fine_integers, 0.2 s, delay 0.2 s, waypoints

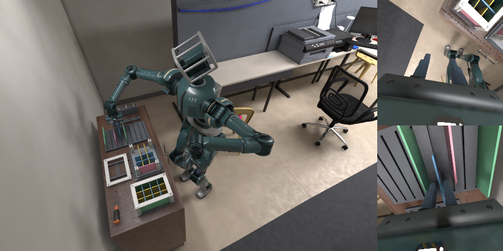R 457 -390 892, 0 0 -100, 94 -34 0, 18. L 349 330 1078, 0 0 -100, 0 -100 0, 44. Base. Camera 741 727 1975, -46 -52 -72, -75 67 -1
45669,-39050,89158,25658,18084,36,1769,34907,32976,107821,31400,7,34,4376,0,0,0

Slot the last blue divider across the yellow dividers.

45587,-39021,86652,25697,18093,99,1769,34953,32875,107774,31395,3,15,4376,-46,-19,2
